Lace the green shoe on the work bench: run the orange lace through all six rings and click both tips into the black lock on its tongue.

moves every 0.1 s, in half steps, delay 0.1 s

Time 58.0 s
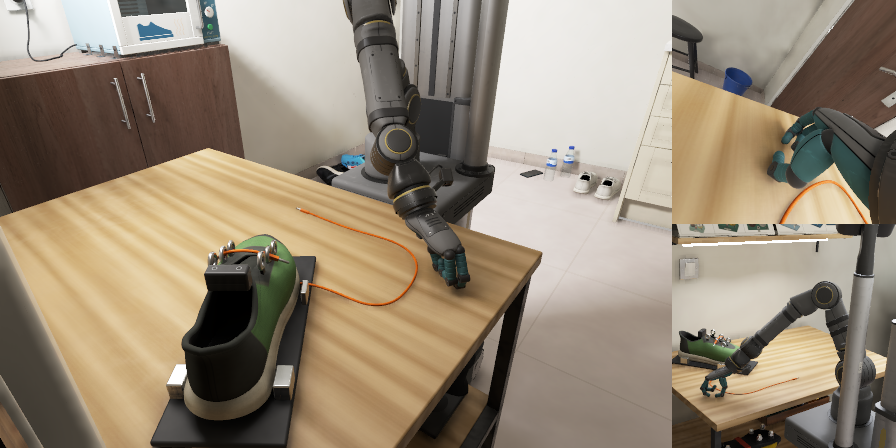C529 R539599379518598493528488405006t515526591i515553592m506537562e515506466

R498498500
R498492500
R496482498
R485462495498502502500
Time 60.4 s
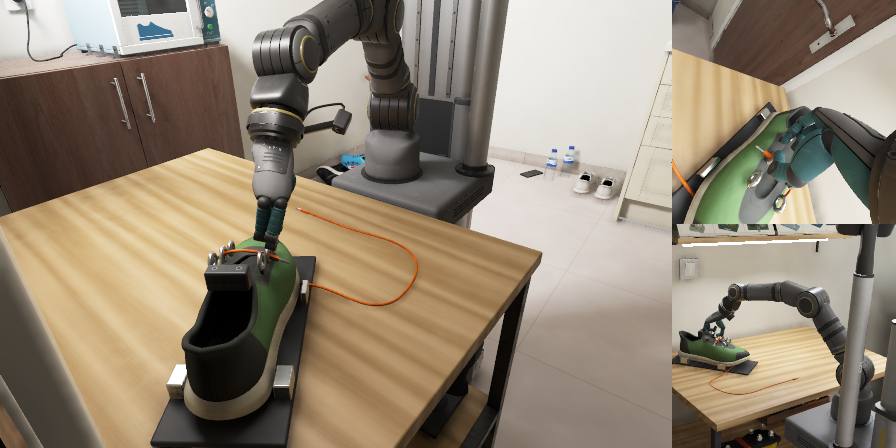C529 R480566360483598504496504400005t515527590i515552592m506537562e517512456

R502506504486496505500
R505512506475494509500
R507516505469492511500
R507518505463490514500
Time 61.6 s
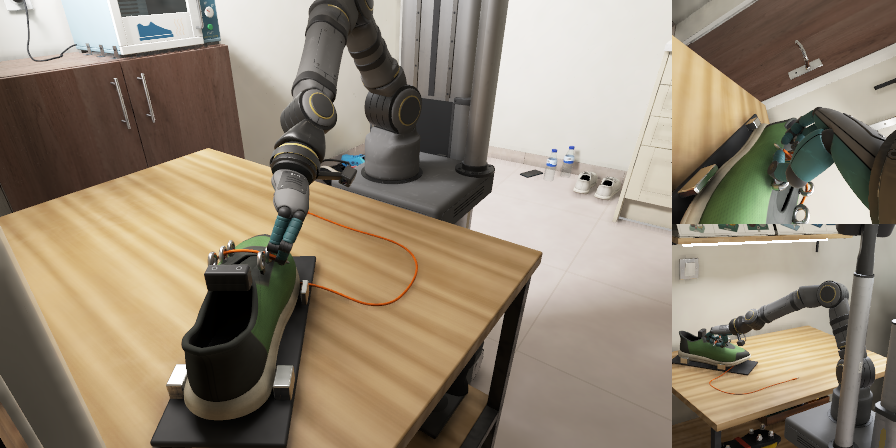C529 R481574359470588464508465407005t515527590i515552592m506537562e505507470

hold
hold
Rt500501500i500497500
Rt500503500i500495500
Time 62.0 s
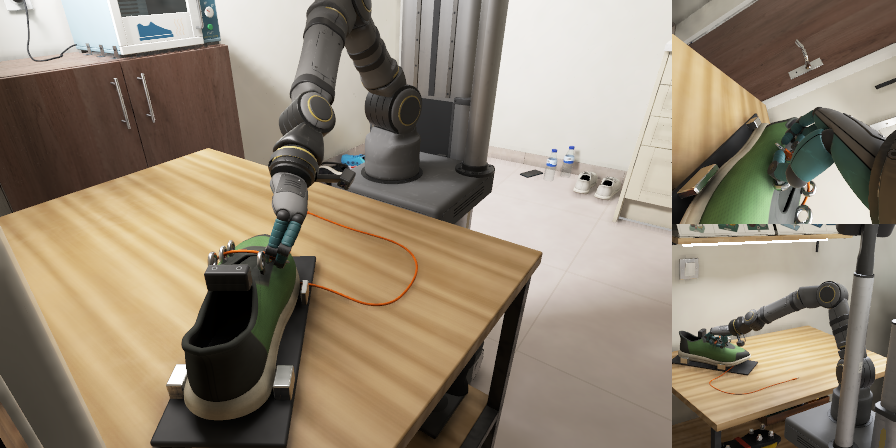C529 R480575359470588464508464407005t515527590i515552592m506537562e504508470

Ri500495500
Rt500503500i501494500
Rt500503500i501494499
Rt500503500
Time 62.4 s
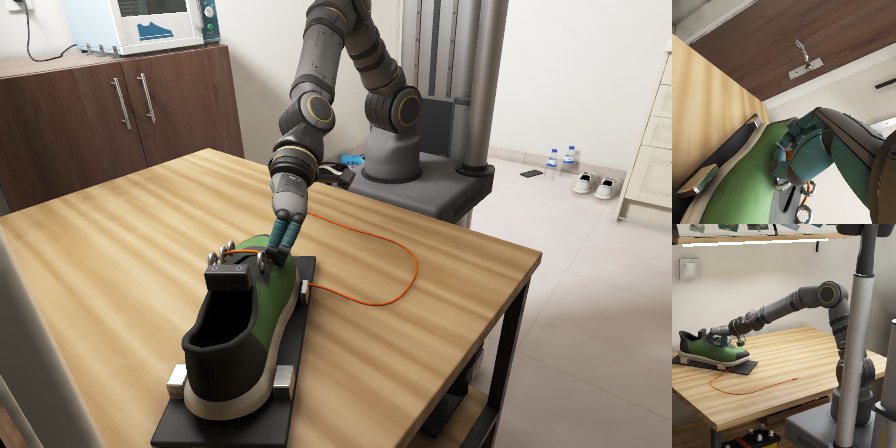C529 R480575359470588464508464407000t515530591i516546592m506537562e504508470

Rt500499500i500499500
Rt501503498i501497498m500500499
Rt501507495i501493495m500500497
Rt501510494i502490493
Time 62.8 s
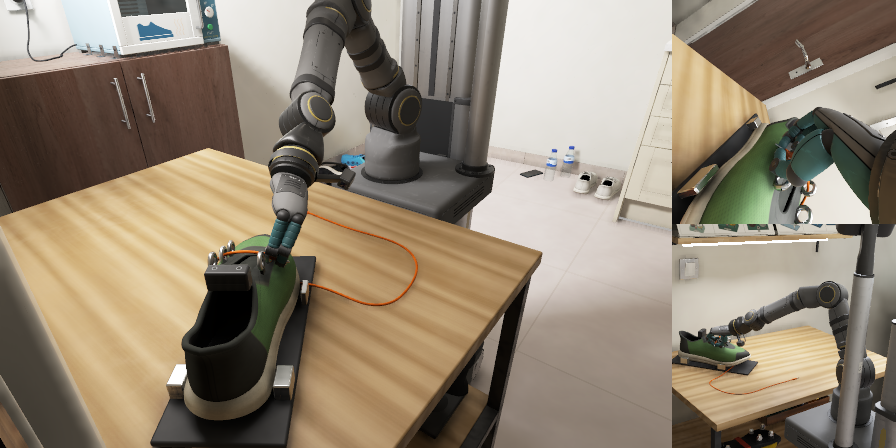C529 R480575359470588464508464407000t515531590i516544592m506537562e504508470

Ri502491495m500500497
Rt501509496m500500497
Rt501509496i502492495
Rm500500497
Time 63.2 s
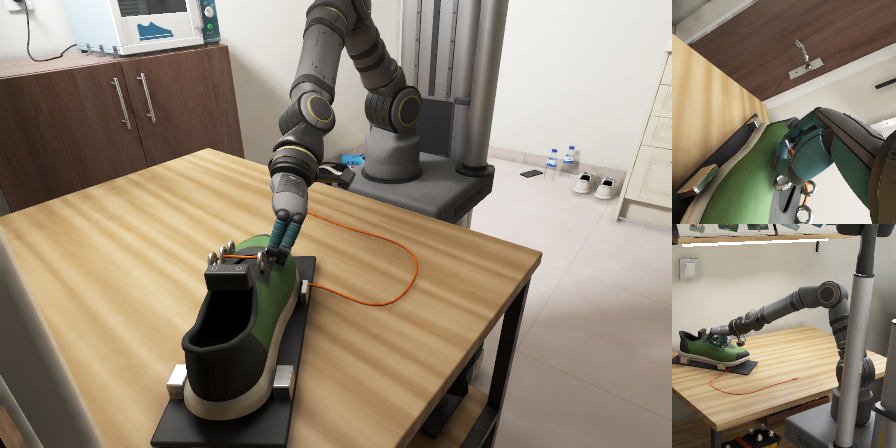C529 R480575359470588464508464407000t515533589i516541590m506537558e504508470

hold
hold
Rt501506497i501495496m499500500
Rt501499500i500504500m500500504
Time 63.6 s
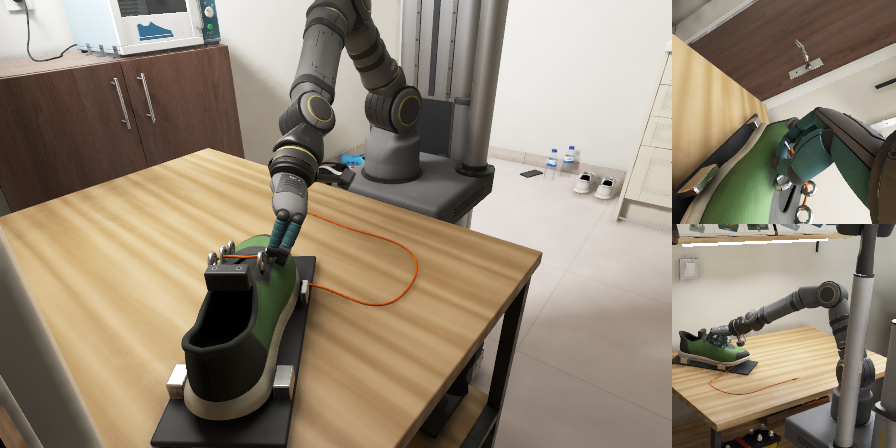C529 R480575359470588464508464407000t515534589i516541591m506537555e504508470

Rt500494501i498510501m500500504
Rt500493502i499510501m500500505
Ri498507501m500500504
Rm500500502
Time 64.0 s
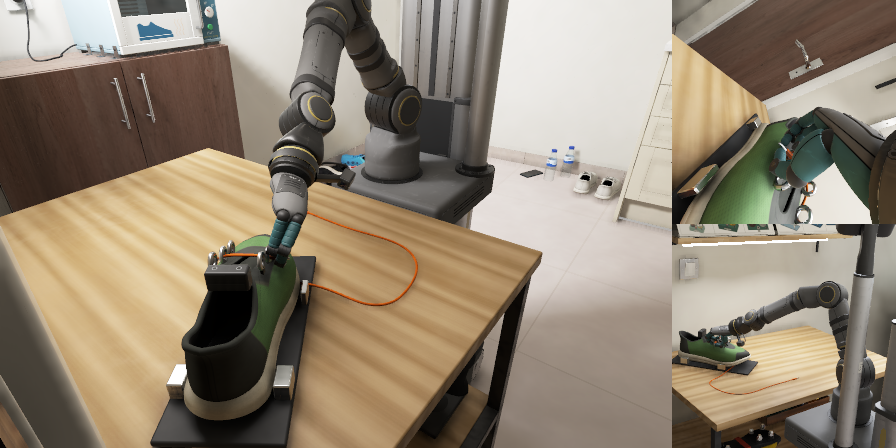C529 R480575359470588464508464407002t515529590i516550591m505537560e504508470

Rt500499500m500500501
Rt500499500
hold
hold
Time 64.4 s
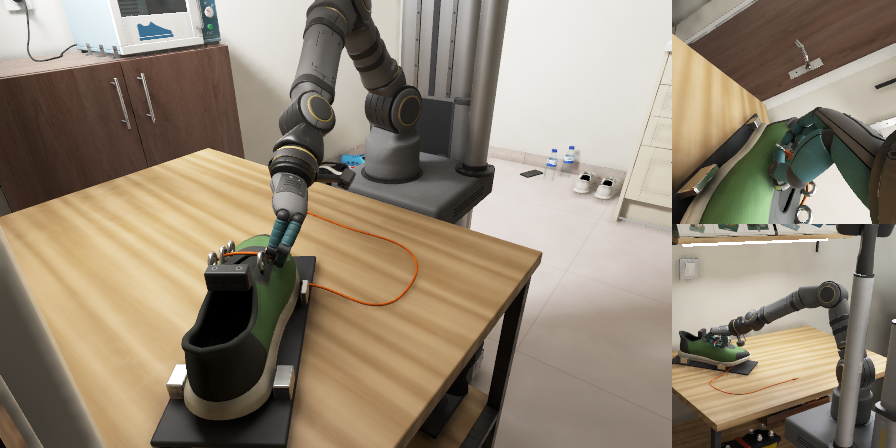C529 R480575359470588464508464407005t515527590i515552592m505537562e504508470

R500498502
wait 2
R500498502
Rt500505500i501495500
hold
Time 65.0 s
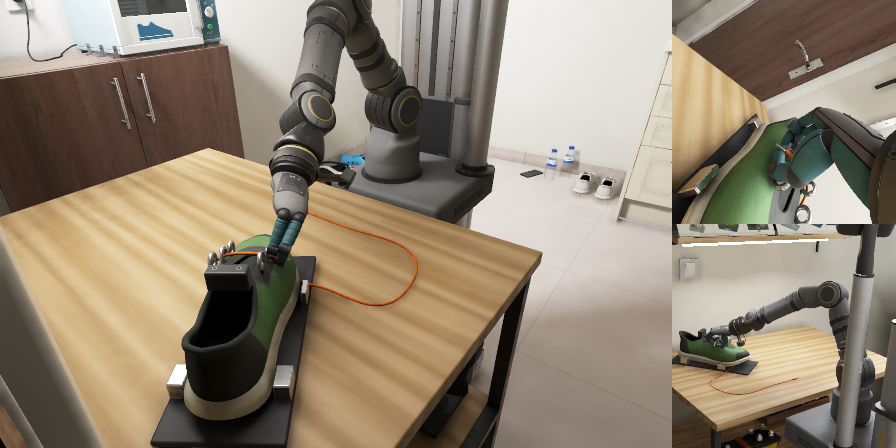C529 R480575359470588464508464407005t515527590i515552592m505537562e504508470

Ri501495500
Rt500503500i500495500
Rt500503500i500495500
Rt500503500
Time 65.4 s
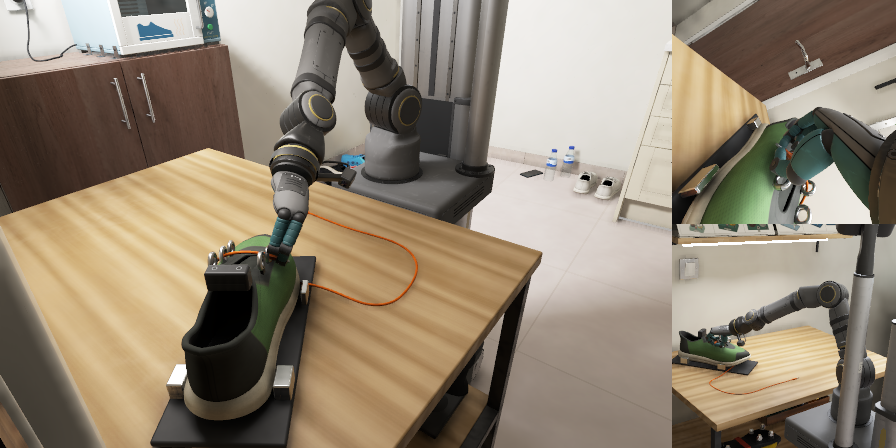C529 R480575359470588464508464407000t515531591i516545592m505537562e504508470

Rt500500499i500499499
Rt501504498i501496497m500500498
Rt501504497i501495496m500500497
Rt501505498i501494497
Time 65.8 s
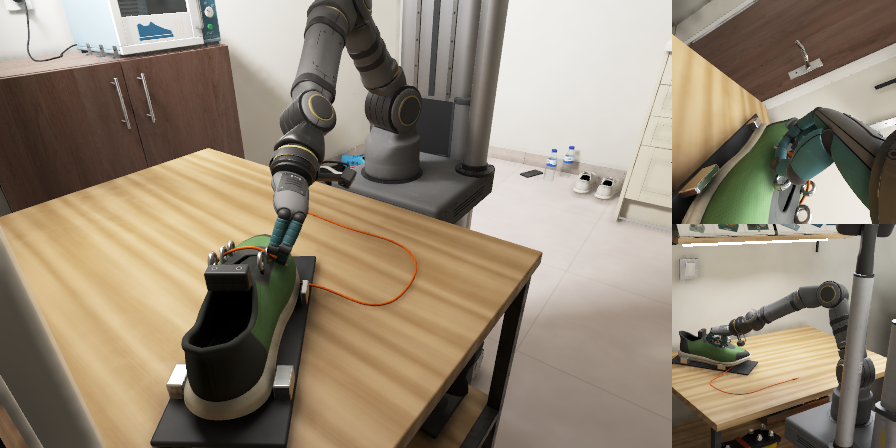C529 R480575359470588464508464407000t515532590i516544592m506537561e504508470

Rm500500497
Rt500504498i501495497
Rt500503498i501496497m500500497
hold
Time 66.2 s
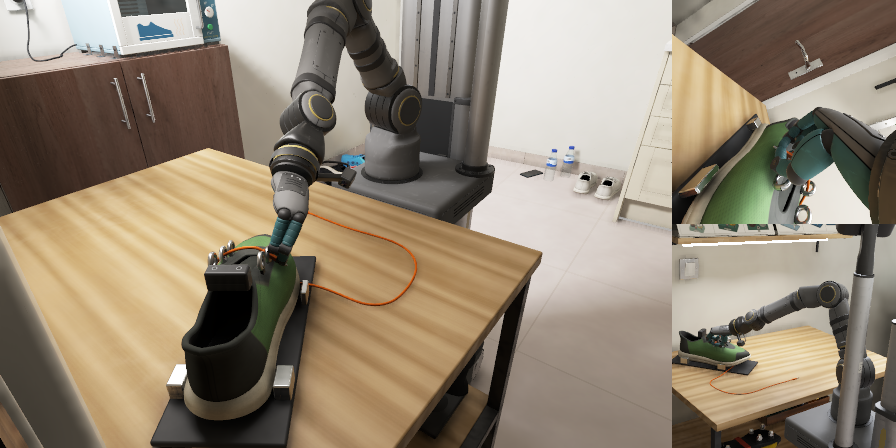C529 R480575359470588464508465407000t515532590i516544592m506537558e504508470

R500498500500500496500t500506497i501494496m500500497
R502496500499500490500t501507496i502493495
R504496500500498482500m500500498
R506494499499498472500m500501498
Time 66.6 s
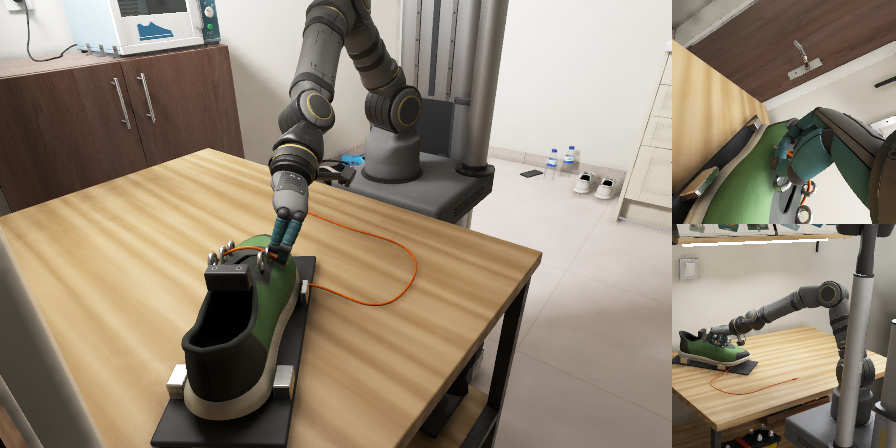C529 R481574359473589463507464407000t515532590i516544592m506537554e504508470

R510494499499496466500
R510494499498496462500
R514494501500494464500
R518496502501494472500
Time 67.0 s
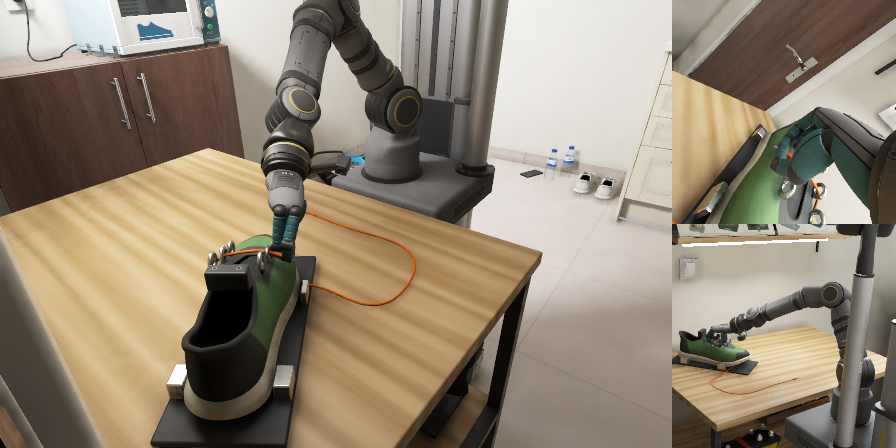C529 R483574359493593463502463407000t515532590i516544592m506538553e498510472

R530498503502490484500
R543502506506486497500
R545504509507482507500
R541504510507484511500
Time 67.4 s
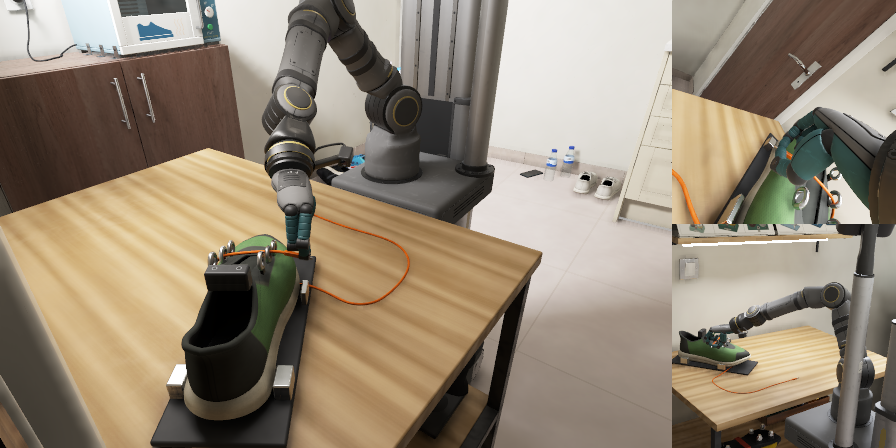C529 R490574360503594465505465406000t515532590i516543592m506538553e496511473

R525502508505488508500
R512500503e518492496
Re512496497
hold
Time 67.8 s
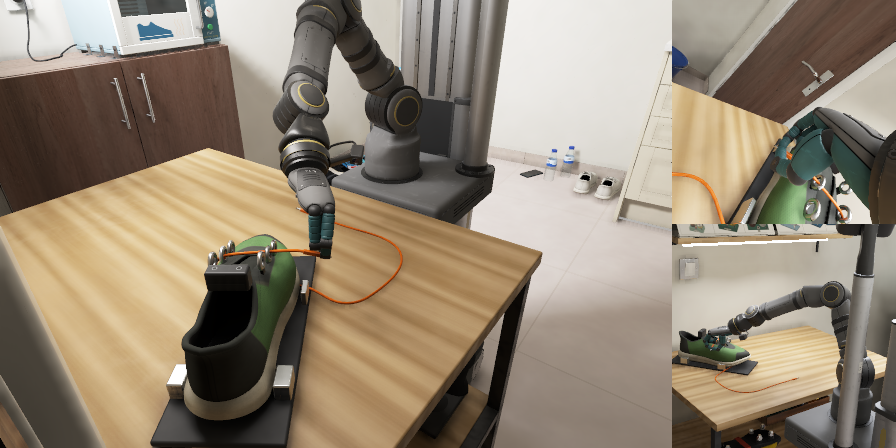C529 R494574361501595468512468406000t515532590i516543592m506538553e499509472

hold
hold
R513502507502496504500
R525506511505492508500
R548512521507484513500
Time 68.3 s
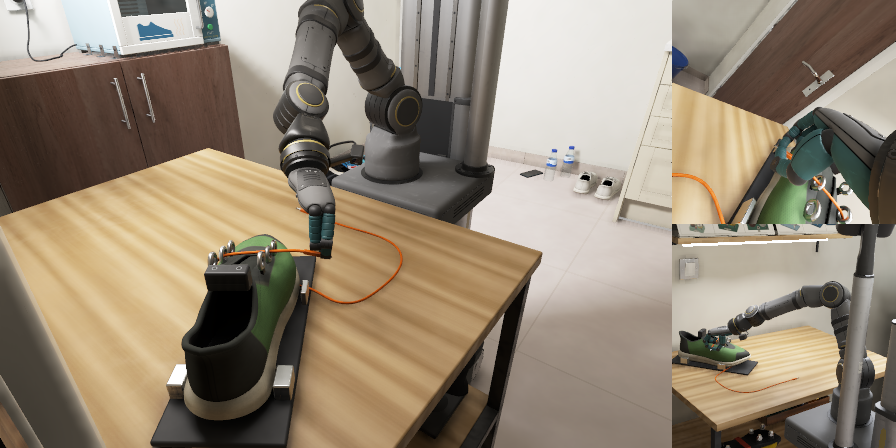C529 R494574361501595468513468406000t515532590i516543592m506538553e500509472

R561516530510480515500
R572522537511480513500
R574528539513482509500
R574532537515488505500
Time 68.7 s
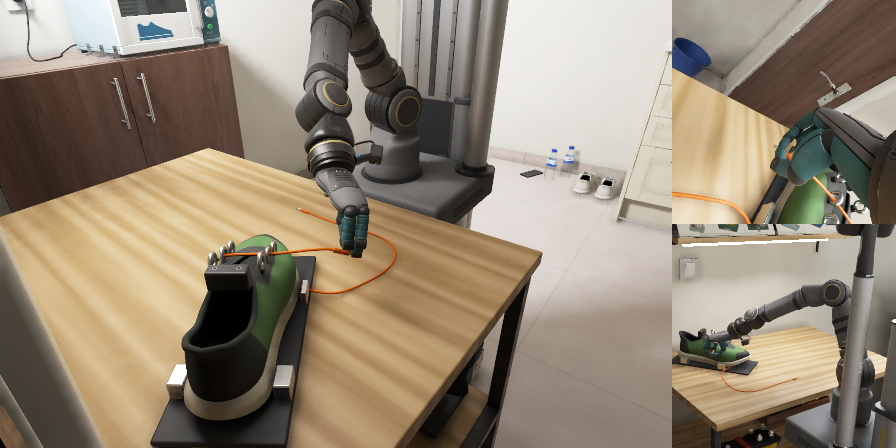C529 R504577366496596473526475407000t515532590i516543592m506538553e505506473

R574534535516492500500t501508496
R571536529516498496500
R569538525515500490500
R567538523513502487500
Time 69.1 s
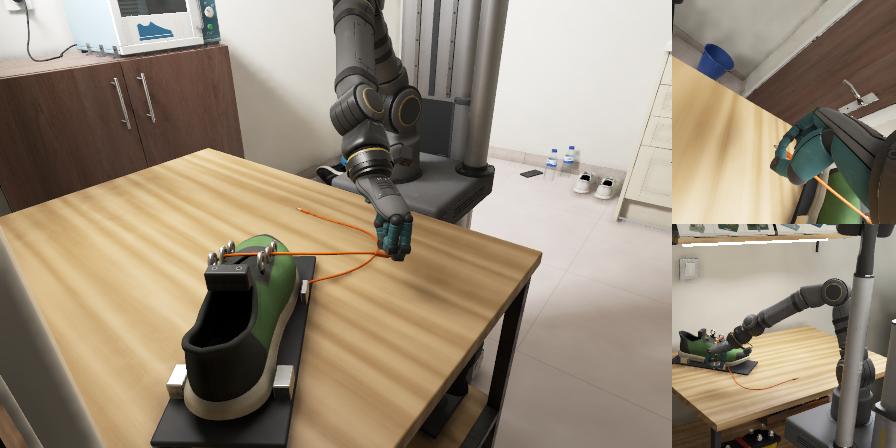C529 R518583372496598481531483406000t515532590i516544592m506538553e511504473

R565538522512500483500
R563540522510500479500
R560542520510500477500
R552542517508500477500
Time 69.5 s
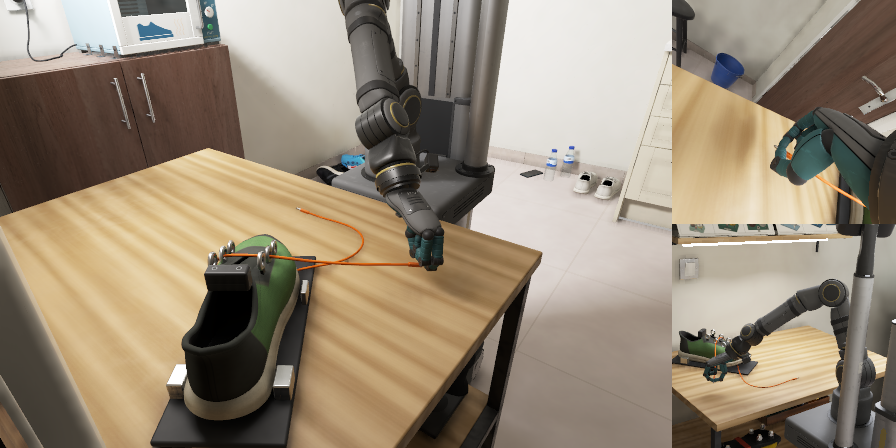C529 R530591377505599489529488405000t515532590i516544592m506538553e512504471

R542538514506500481500
R525528508503500488500
R511518505t500506497i501494497
R502510502t500502499i500498499
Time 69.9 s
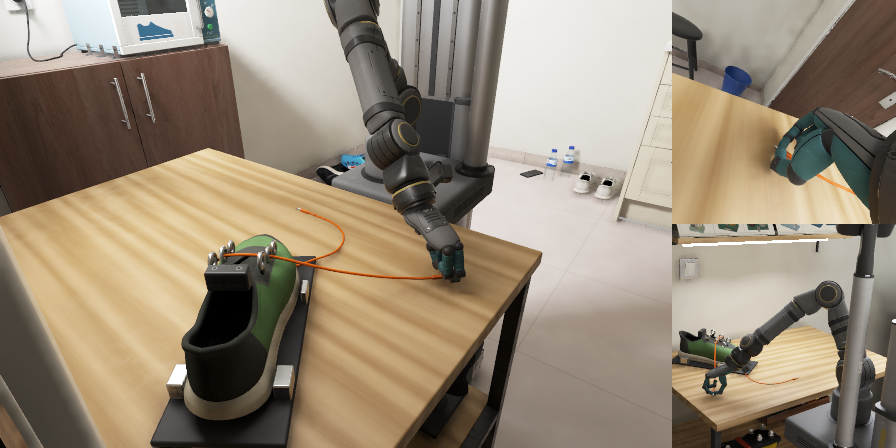C529 R539598379517598493528488405000t515532590i516544592m506538553e507508468

R500504502500500498500t500499500i500501500
Rt500498500
Rt500497500i500502500
Rt500496500i499505500m500500501
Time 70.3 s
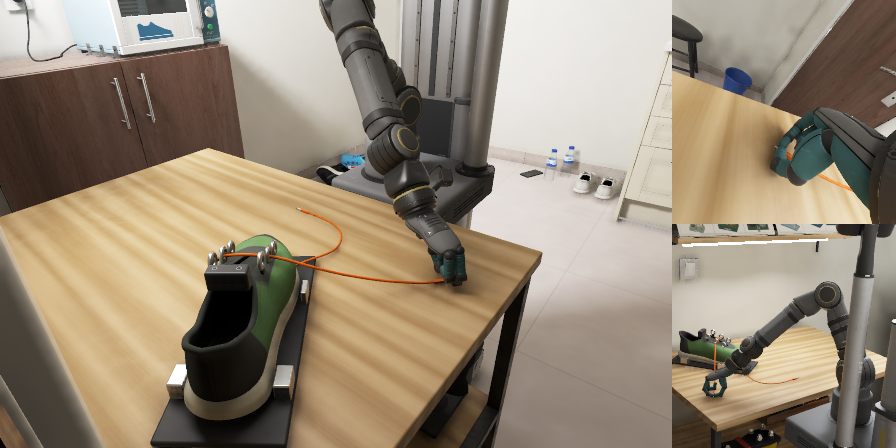C529 R539599380518598493528488405000t515532590i516544592m506538553e505509467

Rt500495500i499507500m500499504
Ri499506500m500500505
Rm500500505
Rm500500505
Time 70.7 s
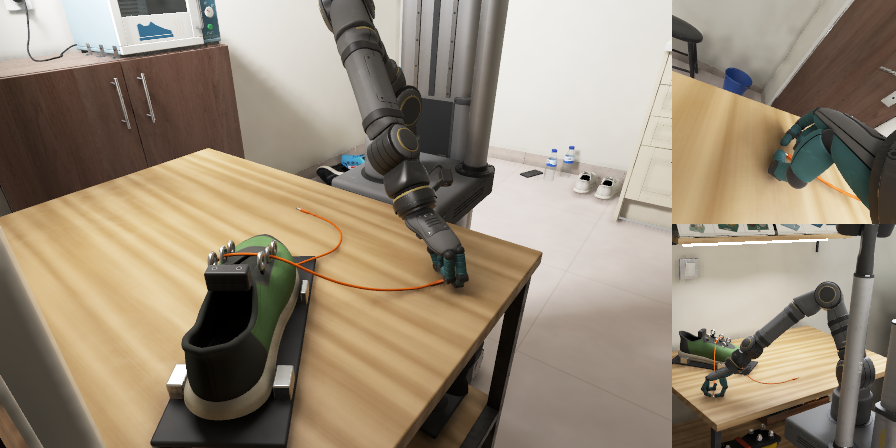C529 R539599380518598493528488405004t515527590i515551592m506537556e505509467

Rm500499504
Rm500499503
hold
Rt500499501
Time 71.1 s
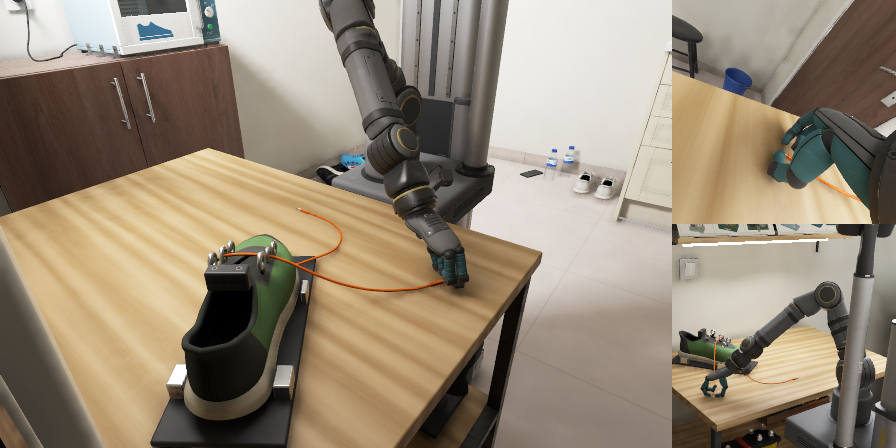C529 R539599380518598493528488405006t515526590i515552592m506536561e505509467

hold
hold
R498500500
R498498500
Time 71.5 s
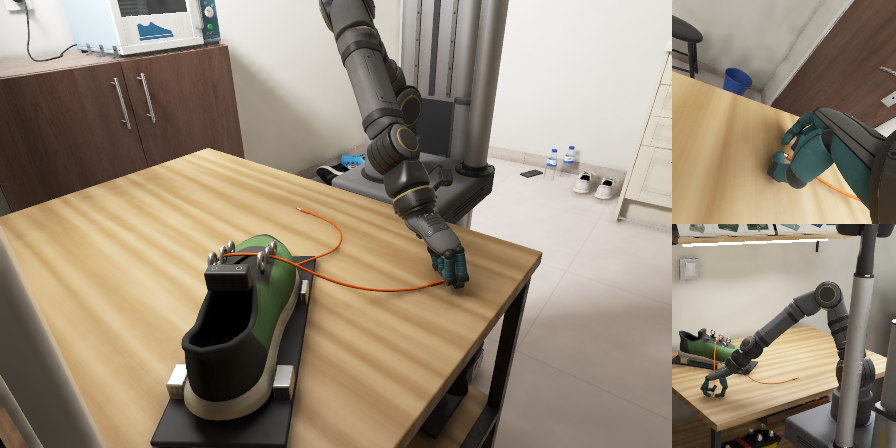C529 R539599380518598493528488405006t515526590i515552592m506536562e505509467

R498492500
R496484502500496500500
R487474513496488502500t500501500
R475472527494476505500
R457478547489460509500
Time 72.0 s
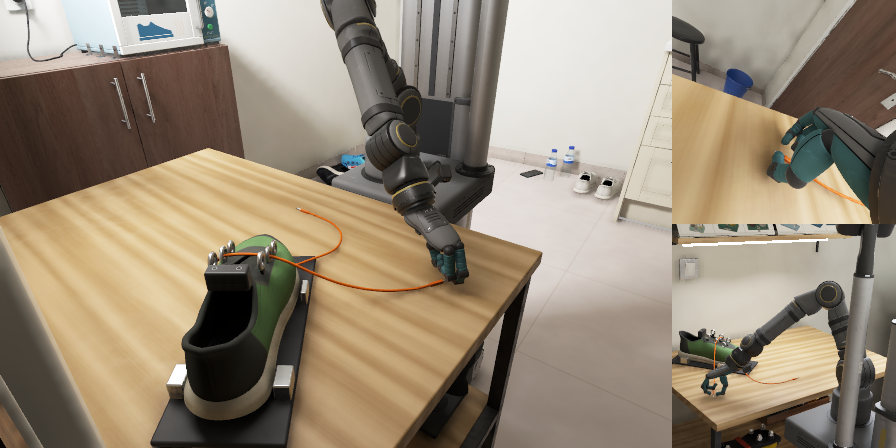C529 R539597380518598493530488405006t515526591i515552592m506536562e505508469

R444486558485446514500
R436494567482440518500
R436496567480438522500
R440498566480440524500
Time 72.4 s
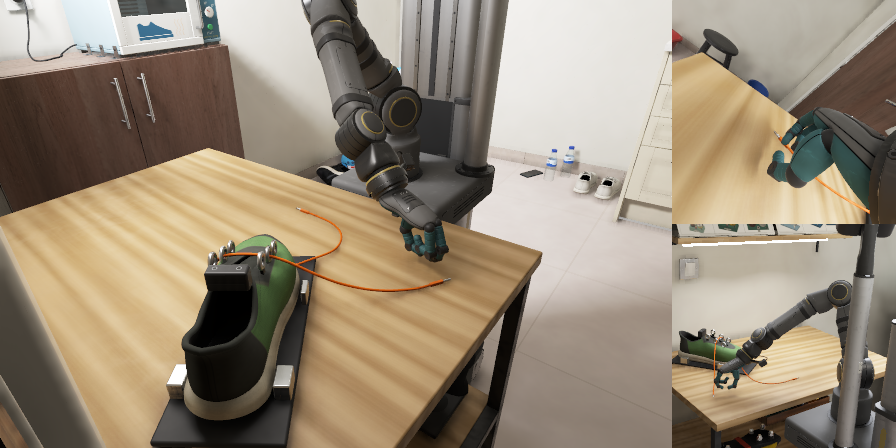C529 R530594389513599489557484419005t515526591i515552592m506536562e496509479

R440498566483440526500
R438498567487440526500
R437498569491436525500
R435498569496436524500e495500527
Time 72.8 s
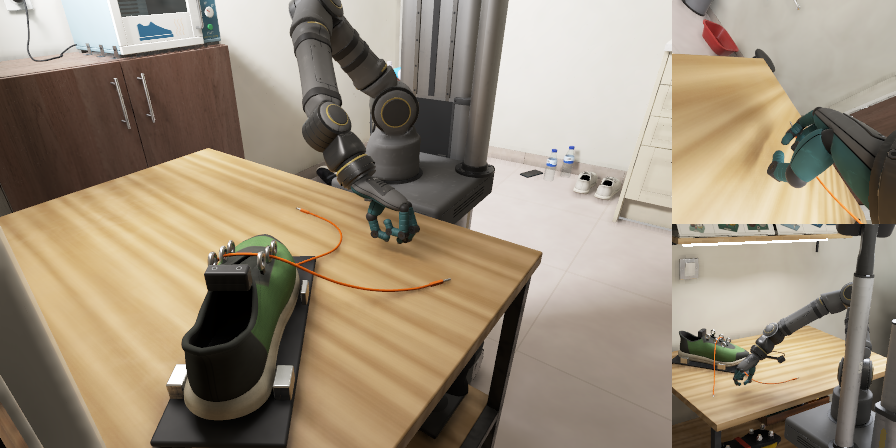C529 R519593401503598480584487447005t515527591i515552592m506536562e490511489

R433498569502434522500e498500516
R431498569510434517500
R431498569517432510500
R433498567523434506500
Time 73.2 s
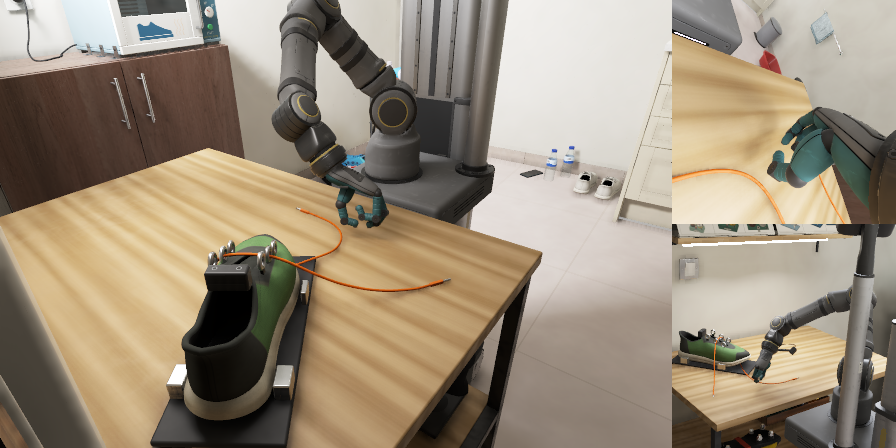C529 R507593413498598479599499485005t515527591i515552592m506536562e489511493

R432498563524434502500
R432498563524434498500
R432498563524434496500
R434498563521436494500
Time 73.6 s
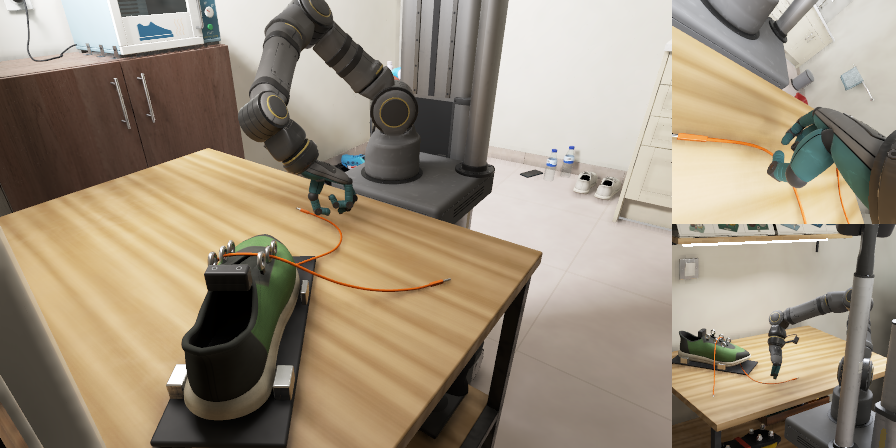C529 R495592425502600491597500525005t515527591i515552592m506536562e484516490

R438498561517438494500
R449498549512450497500
R463500536508462499500
R480500520
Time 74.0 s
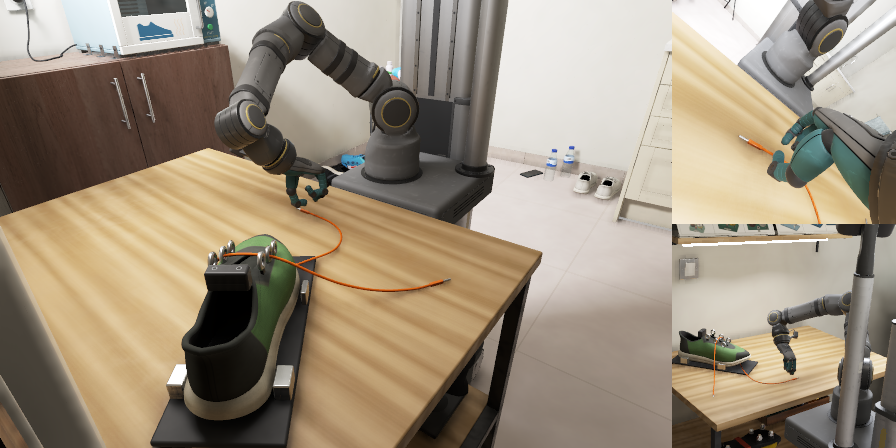C529 R484592436507600503581492558005t515527591i515552592m506536562e481520488

R493500509502490500500
hold
hold
hold
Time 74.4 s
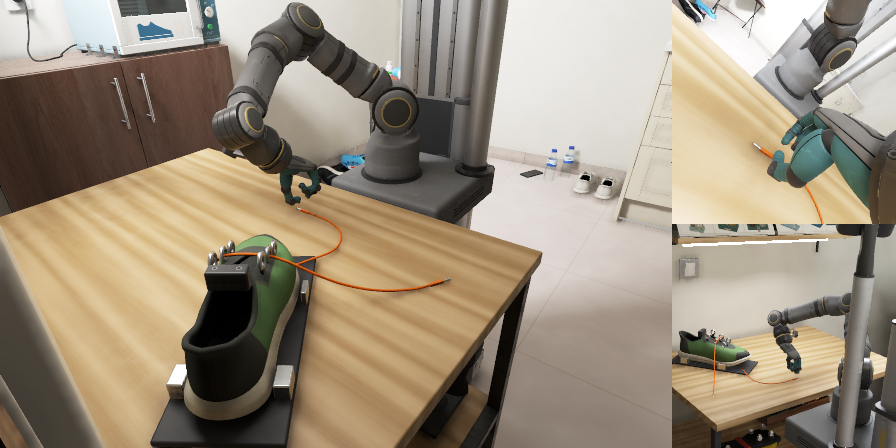C529 R482592439507600505575491566005t515527591i515552592m506536562e480521487

hold
hold
R500500498
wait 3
R506512497500496500500
R512524495500492500500
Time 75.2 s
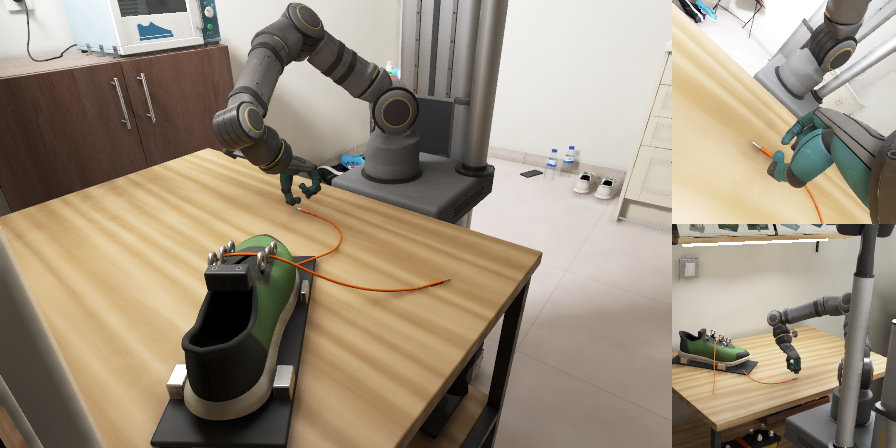C529 R482592439507600505575491566005t515527591i515552592m506536562e480521487

R516534494500490500500
R512536495500490500500
R508530497
R504520498
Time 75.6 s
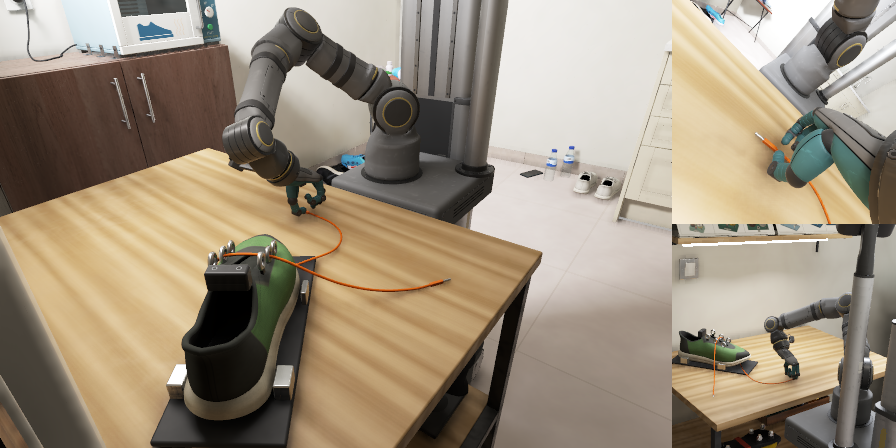C529 R484598438506600506571491570005t515527591i515552592m506536562e479523485

R500508500
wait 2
Rt500503501i501495500
hold
Ri501495500
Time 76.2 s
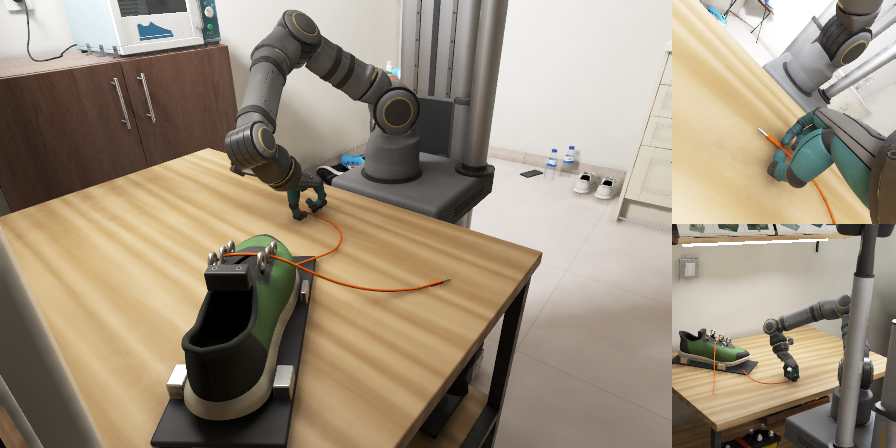C529 R484599437506600506571492570004t515527590i515551592m506536562e479524484

Rt500503501i501495500
Ri500495500
Rt500503501
Rt500503500i500496499
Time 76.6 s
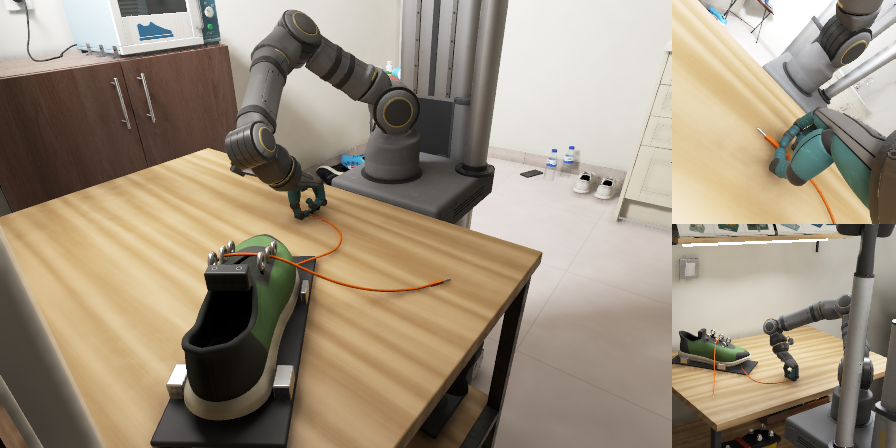C529 R484599437506600506571492570000t515531590i516545592m506536562e479524484

Rt500502498i501497498
Rt501510494i502490493m500500498
Rt502516490i503484488m500500497
Rt503518489i504483487
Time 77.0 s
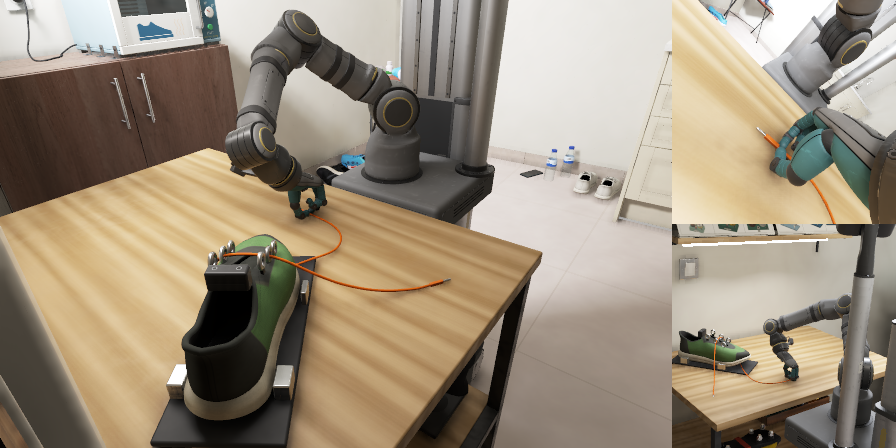C529 R485599437506600506571492570000t515531590i516543591m506536561e479524484

Rm500500497
Rt502518489m500500497
hold
Rm500500497
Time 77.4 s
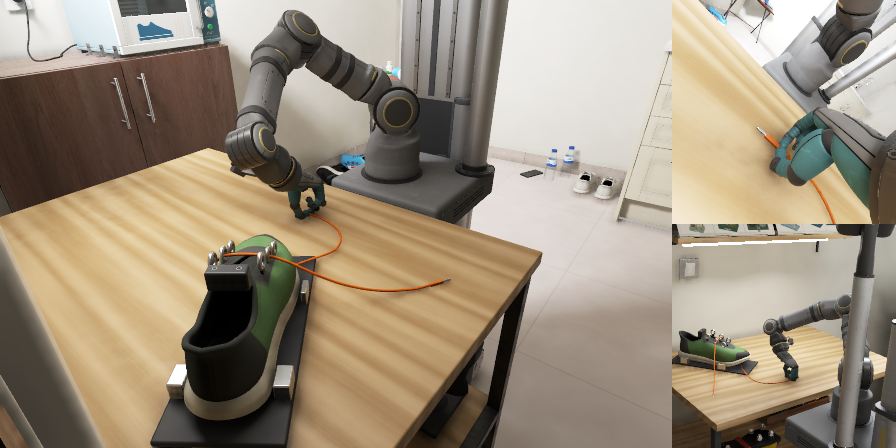C529 R485599437506600506571492570000t515532590i516543591m506536557e479524484

hold
R500498500m500500498
R500492500500502500500m500501498
R497482494500508500500
R492472483498520500500t502515491i503486490
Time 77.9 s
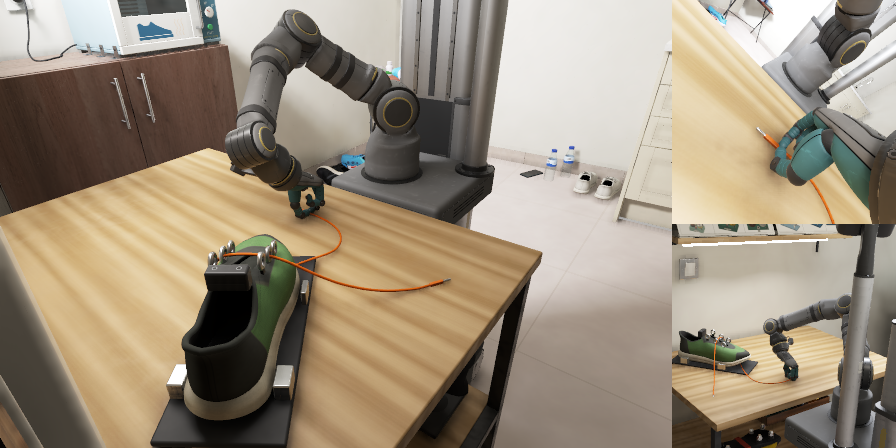C529 R485599437506600506571491570000t515532590i516543591m506537554e479524484

R485472469496536500500t501510494i502490493m500501498
R479478456494554501500t501509496i502491495
R474486446492564501500m500500499
R474490442492568499500t501509495i502491494
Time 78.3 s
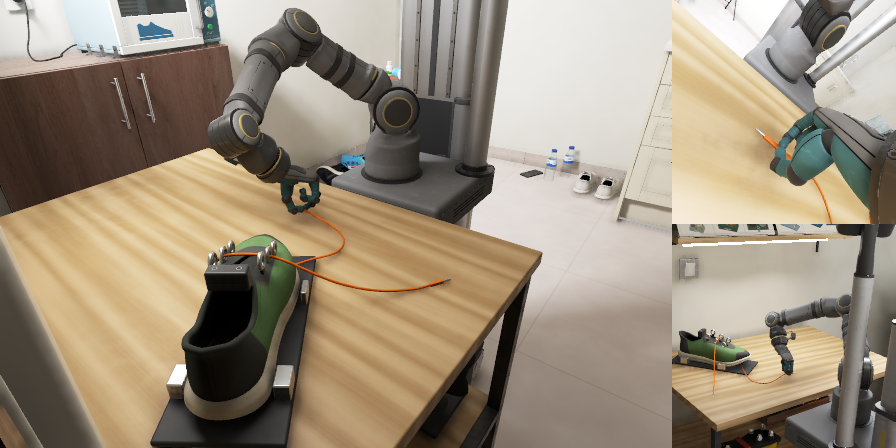C529 R482594431507600502586493551000t515532591i516543592m506538552e479523485

R474490440492570497500t501511493i502489492m500500501
R474490440492570497500t502513492i503488491
R474490440491570495500t502515491i503486490
R474490442491568495500t502517490i503485488
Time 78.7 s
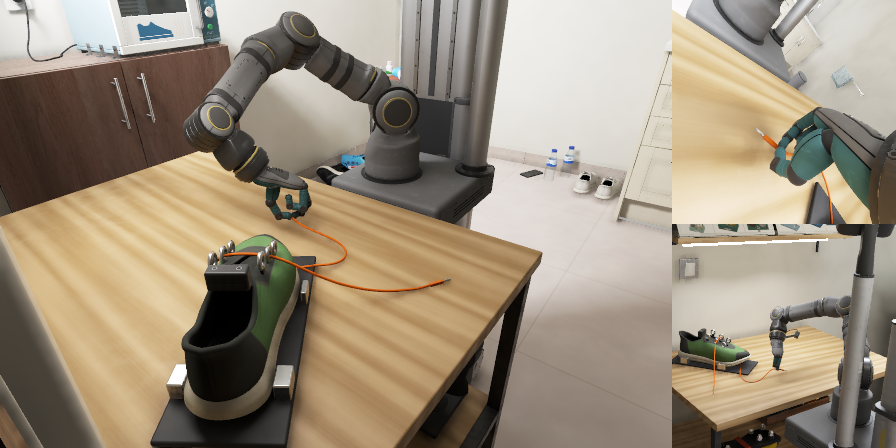C529 R477593420507600494599494511000t515532591i516543592m506538552e478524485

R472490443491568493500t503518488i504483486
R472492447491568491500t503519487
R467494453491566491500
R458496462491566489500
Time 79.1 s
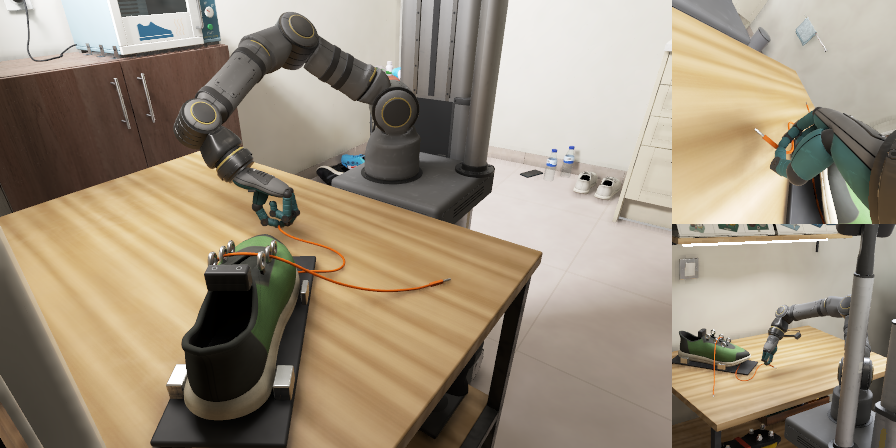C529 R473591410508599487595488470000t515532591i516542592m506538553e477525487

R449496469491566489500
R443498474491568487500
R441498476490568485500
R441496476492566485500
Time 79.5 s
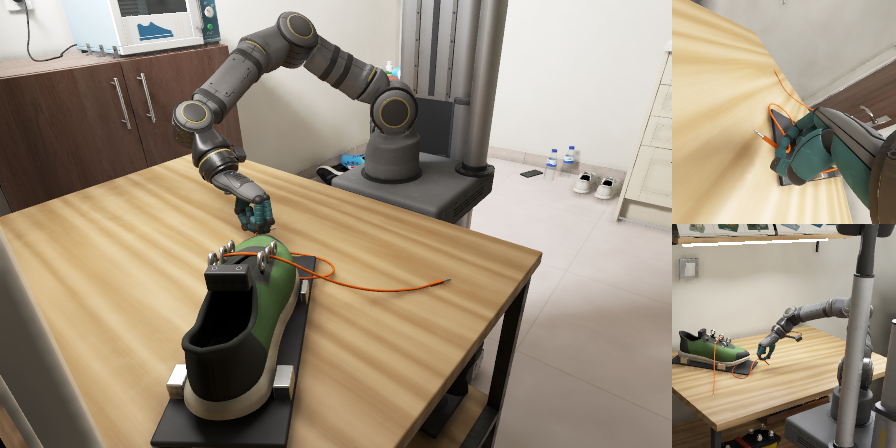C529 R464590404508597479573480435000t515532591i516542592m506538553e477525491

R449494471492564483500
R456490464492564483500
R463486458492564481500
R469482451492566479500
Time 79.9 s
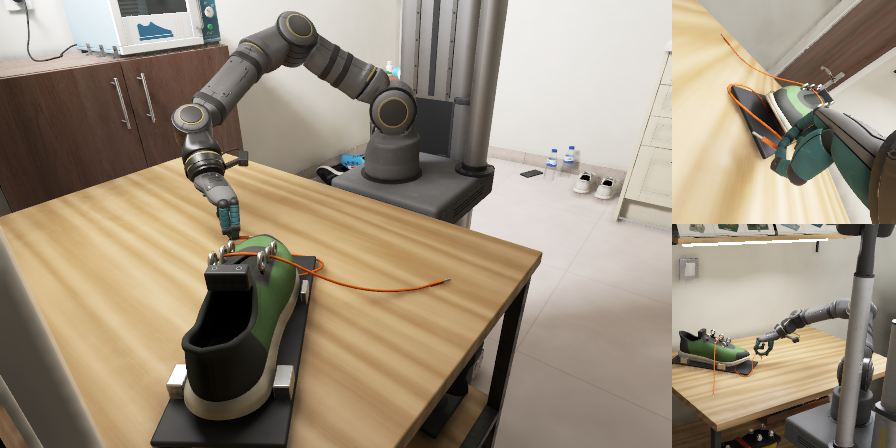C529 R455589398509595471540470413000t514532591i516542592m506538553e477525495

R472478445492562479500
R476472440494556481500
R483462431495542486500
R490452421497526492500
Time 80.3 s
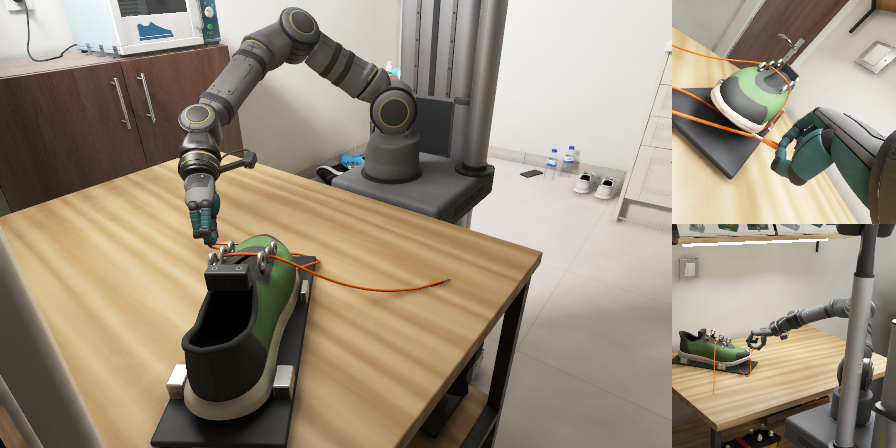C529 R450585388509593464501464407000t514532591i516542592m506538553e478523493

R499448416498512496500
R506452421
R511464434
R511480455
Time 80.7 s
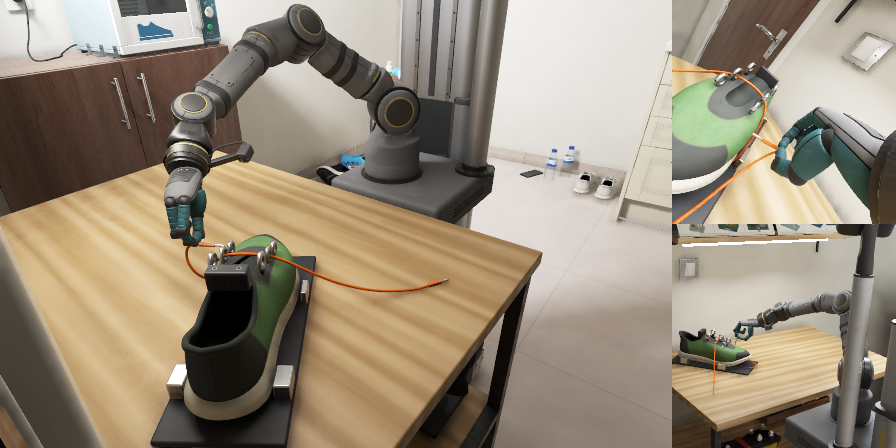C529 R449576374509592463492463407000t514532591i516542592m506538553e481521482

R509492473t502515490i503486489
Rt502511494i502490493m500500499
Rt502509495i502491494
R500500500
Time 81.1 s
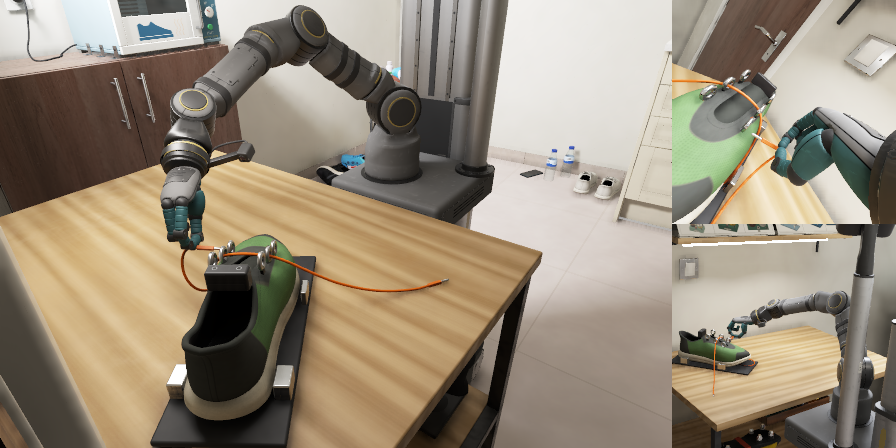C529 R451575369508592462493463407000t514532591i516542592m506538552e482522477

hold
Rm500500501
R502498498500502498500
R503498494500506496500
R505498491499510494500
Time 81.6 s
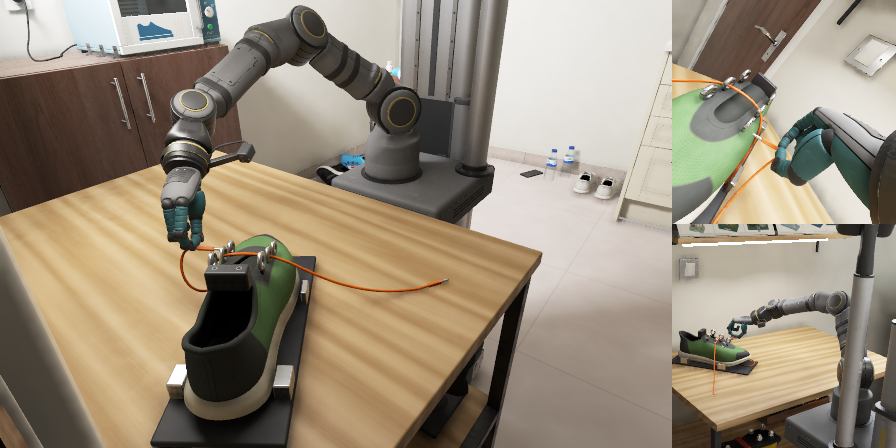C529 R451575369509592462492463407000t514532591i516542592m506538552e482522477

R505498493
R506498497
R508500499500502498500
R510500499
